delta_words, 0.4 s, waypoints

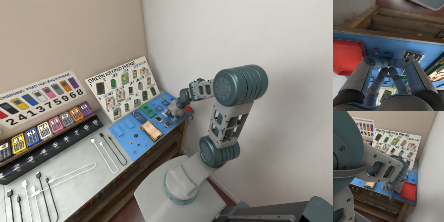R 31 640 515, -30 92 25, -95 -27 -14, 8, tips 0 -14 158, 16 0 157, 0 12 156, -13 0 156. Base. Camera 666, 0 76 65, 100 0 0

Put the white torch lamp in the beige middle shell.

R left 63 up 36 near 24 cw 4 close 3t500502499i497500498m500499500r500500499 B500500500
